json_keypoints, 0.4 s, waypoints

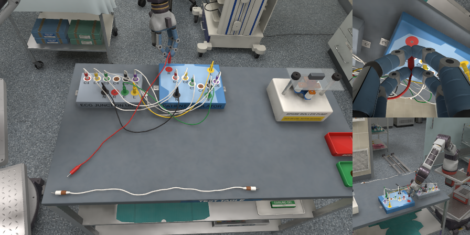R 974 97 116, 7 -37 -93, 98 21 -1, 0, tips 18 -5 147, 18 6 148, -18 8 147, -18 -9 147. Base. Camera 705 -570 767, 25 49 -84, 93 -35 8
{"arm": {"points": [966.2, 140.9, 227.2, 964.4, 95.0, 115.9, 983.9, 99.1, 115.7], "thumb": [18.4, -4.5, 147.1], "index": [18.4, 6.2, 147.6], "middle": [-18.4, 7.9, 147.4], "ring": [-18.4, -8.6, 147.0]}, "base": [0.0, 0.0, 0.000]}

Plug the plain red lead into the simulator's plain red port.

{"arm": {"points": [966.5, 142.6, 217.7, 965.6, 97.6, 106.0, 985.2, 101.7, 106.0], "thumb": [18.4, 5.9, 141.9], "index": [18.4, -10.1, 139.4], "middle": [-18.4, -8.8, 140.3], "ring": [-18.4, 6.6, 140.7]}}
